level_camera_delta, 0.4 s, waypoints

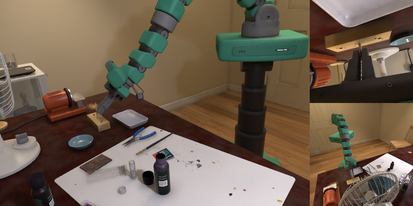R -225 336 801, -68 64 -36, 46 -1 -89, 4. Camera 1139, -3 37 93, 100 7 0

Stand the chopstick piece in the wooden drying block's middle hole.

R499501501500500499531
